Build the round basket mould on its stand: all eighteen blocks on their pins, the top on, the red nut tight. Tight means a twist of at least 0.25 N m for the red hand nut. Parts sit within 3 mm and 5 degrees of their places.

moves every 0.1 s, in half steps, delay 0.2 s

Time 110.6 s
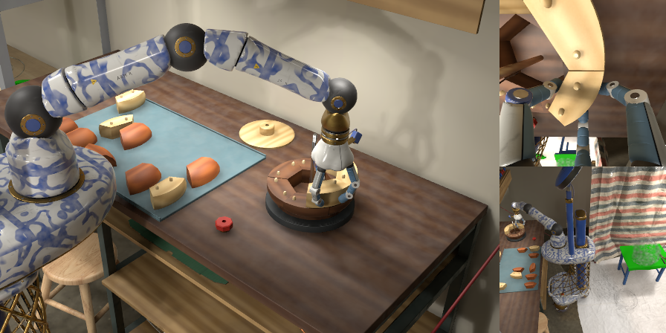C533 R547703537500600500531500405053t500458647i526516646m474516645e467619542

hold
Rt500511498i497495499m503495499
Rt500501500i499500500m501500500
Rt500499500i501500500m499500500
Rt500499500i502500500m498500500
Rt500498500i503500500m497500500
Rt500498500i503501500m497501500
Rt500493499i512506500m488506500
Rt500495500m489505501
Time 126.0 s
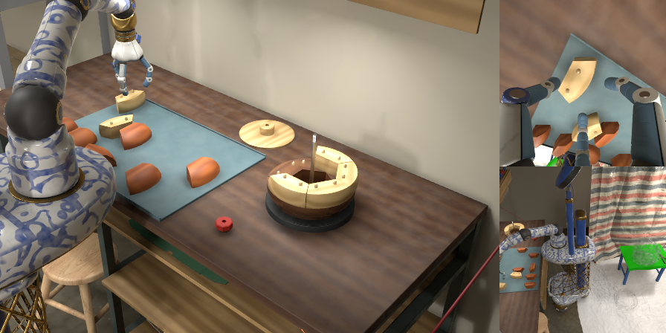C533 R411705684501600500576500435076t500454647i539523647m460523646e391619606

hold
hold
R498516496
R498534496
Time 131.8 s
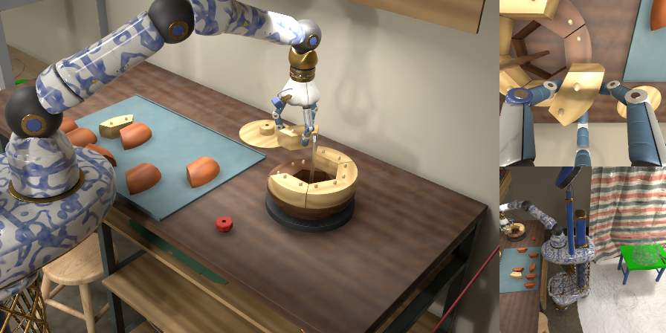C533 R532689585500600500469500595054t500458647i527516645m473516646e459606548

R495512496500500497500
R497526495
R495542493500500497500
R497550495
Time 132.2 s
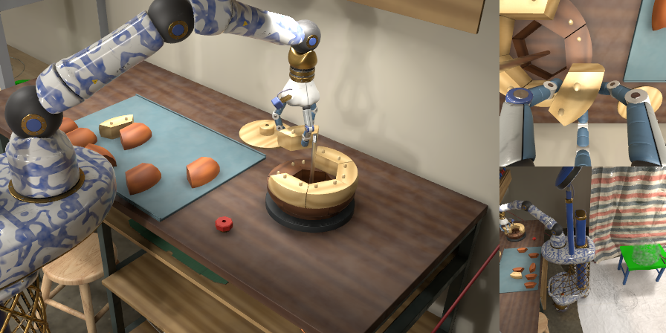C533 R532690584501600499469501595054t500458647i527516645m473516646e459606548

R497544495
R498530493
R497522492
R497516495
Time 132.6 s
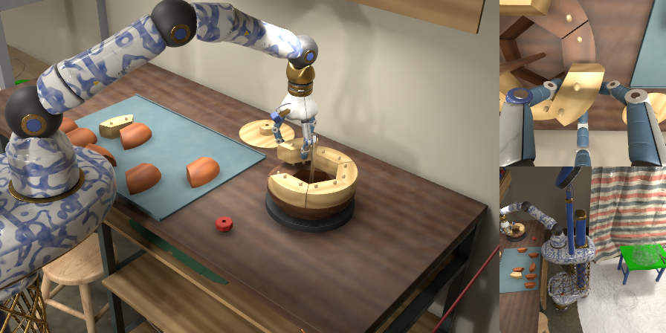C533 R532700584502600499469501595054t500458647i527516645m473516646e461609549

R497512497
R497510497
hold
hold
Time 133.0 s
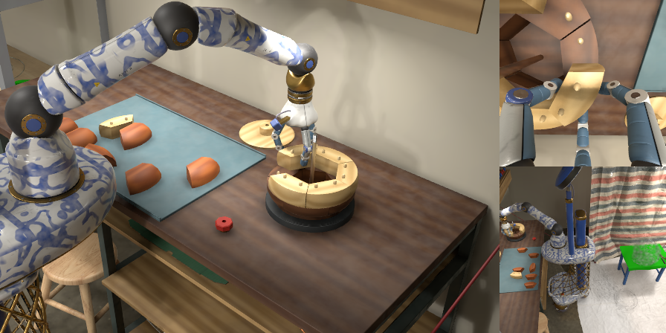C533 R533703583502600499469501595054t500458647i527516645m473516646e461610549

Rt500516496i495494498m505493498
Rt500505499i499496499m501496499
Rt500499500i501500500m499500500
Rt500499500m499500500
Rt500498500i502500500m498500500
Rt500498500i503501500m497501500
Rt500495500i508503500m493503500
Rt500490500i517508501m484508501
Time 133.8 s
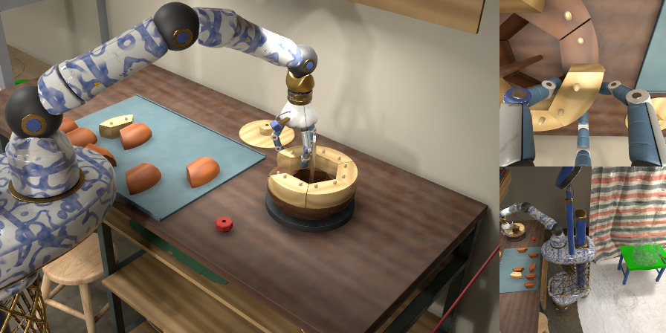C533 R533704583502600499469501595059t500455647i528518645m471518646e461610549

Rt500486500i518510501m482510501
Rt500491500
Rt500497500i507504500m493504500
Rt500502500
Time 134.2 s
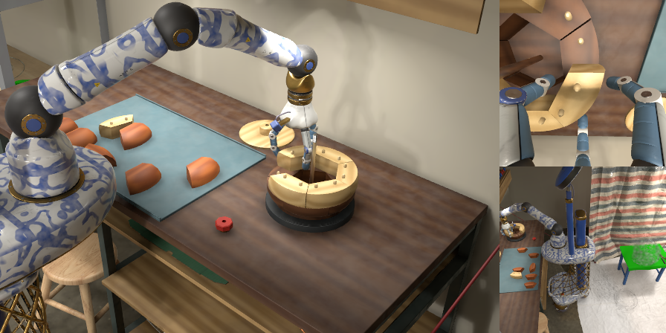C533 R533704583502600499469502595090t500443647i544526647m455526647e461610549

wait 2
R497498497
R497486497
R496470499
R492452501
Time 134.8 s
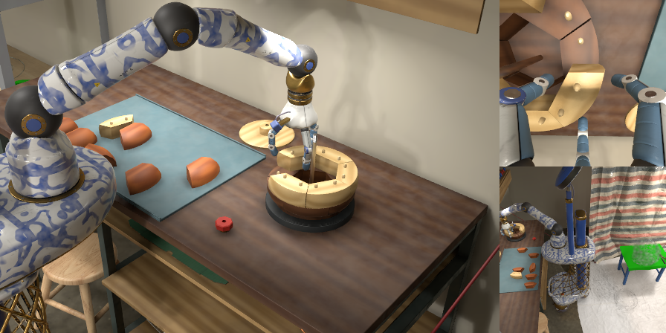C533 R533704583502600499469502595096t500443647i548528647m451528647e461610549

R485440505
R464452516500498500500
R441472531500494500500
R414488547500484500500
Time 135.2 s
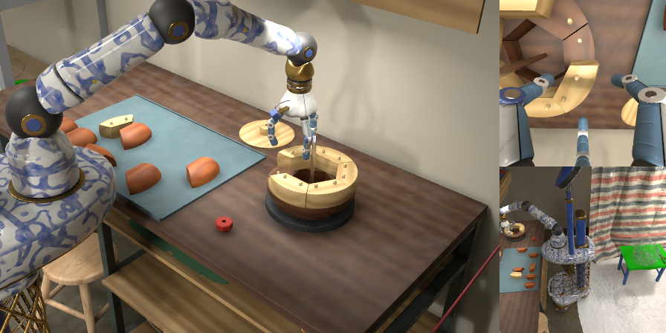C533 R531695584503600499469501595096t500443647i548528647m451528647e459606548

R393496558500474503500
R382504564500464503500
R382508564500456503500
R378512563500452503500
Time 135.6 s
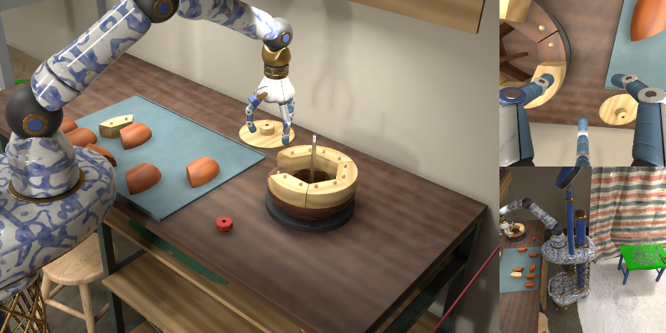C533 R518691592503600499461502592096t500443647i548528647m451528647e450595550

R378514560500450500500
R378514560500450500500
R378514560500450503500
R375514558500450503500
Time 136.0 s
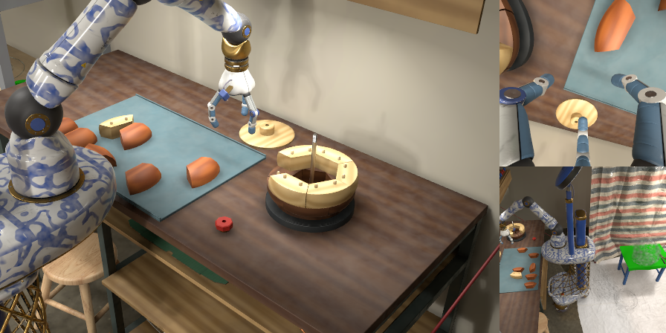C533 R491694607502600500431502573096t500443647i548528647m451528647e441588554

R375514555500450503500
R372514555502450501500
R372514552502450501500
R372512552502450501500
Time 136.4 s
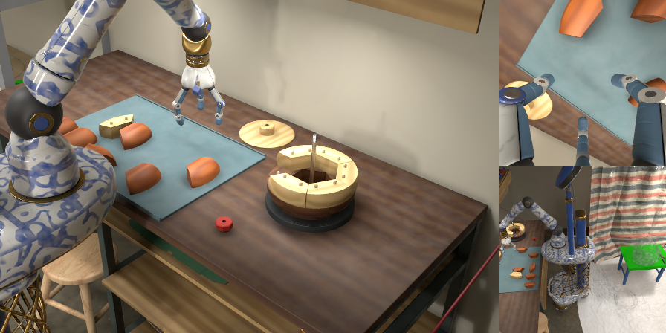C533 R466697619502600500410501544096t500443647i548528647m451528647e434585559

R373512548500450503500
R371514547500452503500
R373516545502456501500
R382514543502466501500
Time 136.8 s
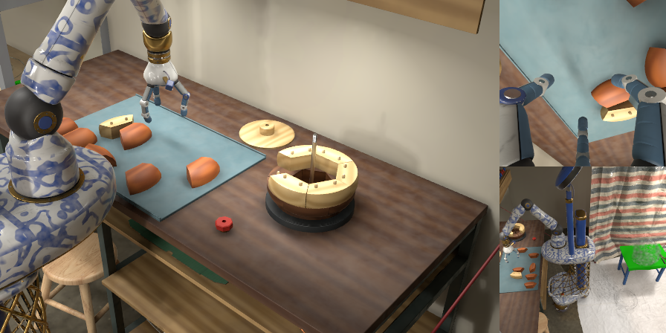C533 R440699631501600500400501509096t500443647i548528647m451528647e427585567

R396514536500478500500
R419516525500488500500
R440516519502494501500
R464514511502498501500
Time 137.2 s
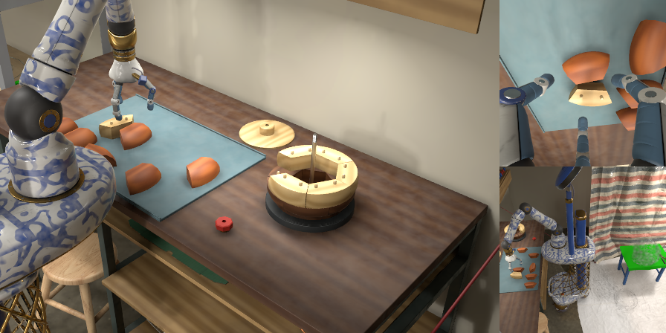C533 R415702640500600500401501483096t500443647i548528647m451528647e420588576

R480512504
hold
R496504499
hold
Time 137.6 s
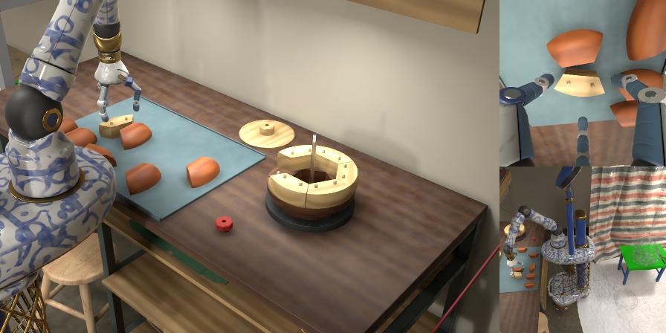C533 R407705644500600501402500480096t500443647i548528647m451528647e417590580

hold
R500500497
hold
hold
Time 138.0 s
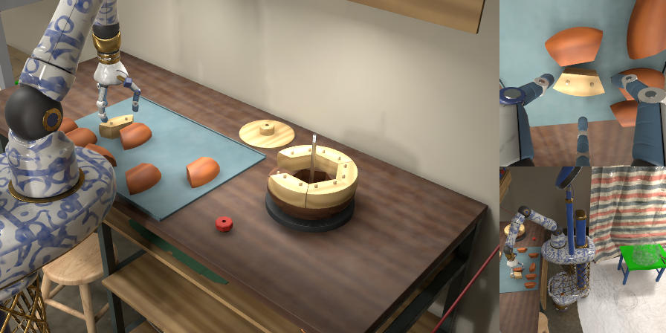C533 R406706644500600501402500481096t500443647i548528647m451528647e417590581

hold
R498516496
R498534496
R500552497498498499500
R498556499
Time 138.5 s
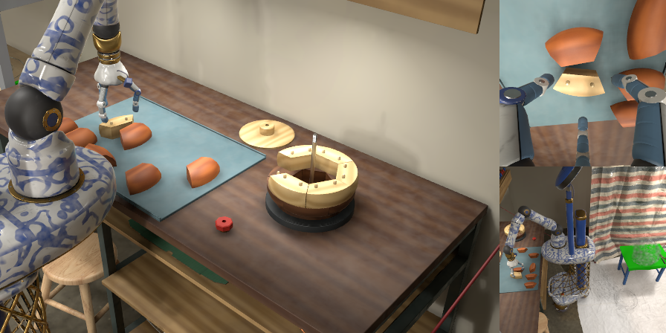C533 R406707644500600501402500481096t500443647i548528647m451528647e417590581

R498550499
R497538497
R500520497
hold
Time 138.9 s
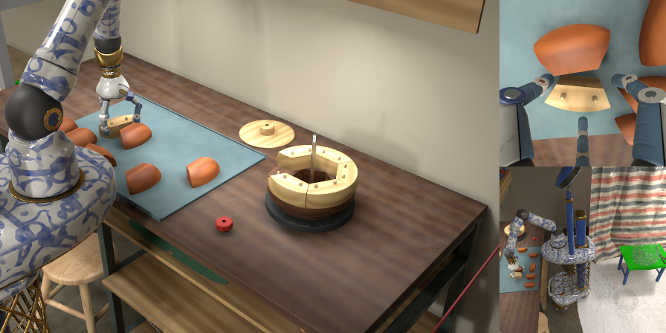C533 R406717644500600500402500480096t500443647i548528647m451528647e417596586

R497500497
hold
Rt500503500i498498500m502499500
Rt500509500i493496500m507496500
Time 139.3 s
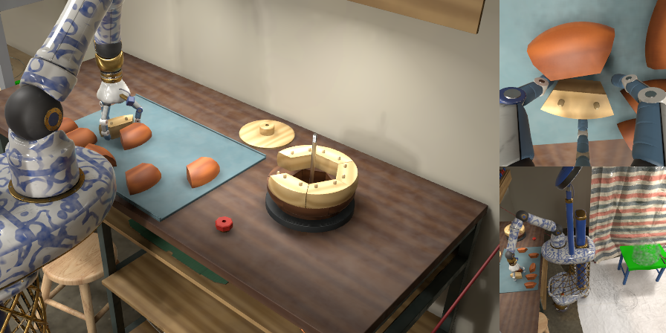C533 R407720644501600500402501480096t500443647i548528647m451528647e417597588

Rt500512500i490494500m510494500
Rt500502500i496498500m503498500
Rt500502499i495497499m505497499
Rt500511498i486492498m514492498
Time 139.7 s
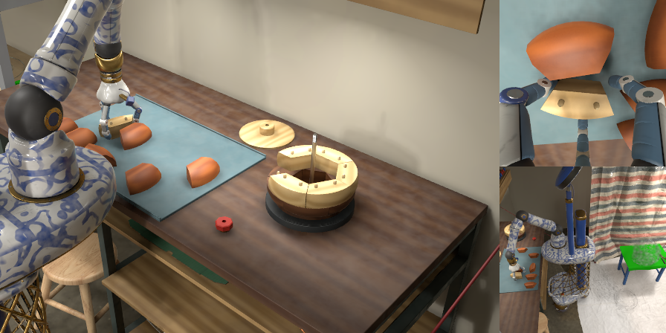C533 R406720644501600500402501480083t500451647i543525647m457525647e417597588

Rt500513498m514492497
Rt500512499i487493498m512493498
Rt500497501i506504501m496501501
Ri509507501m495501501
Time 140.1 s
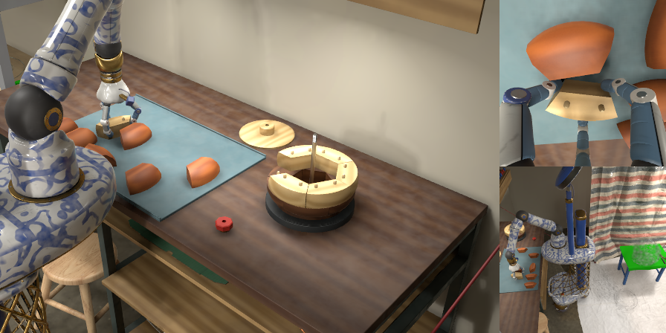C533 R406720644501600500402501480064t500458646i533518646m465521646e417597588

Rt500495500i510507501
Rt500498500i504503500
Ri499500500m500501500
Rt500501500i498499500m501500500
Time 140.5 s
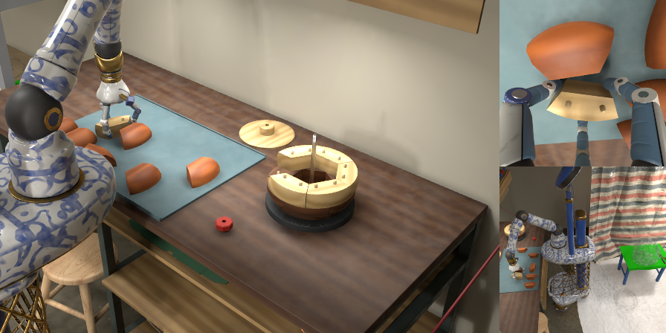C533 R406720644501600500402501480073t500455647i539523647m461522647e417597588

R498500499
R497500500
R495500503
R493500508
R491500511
R489500512
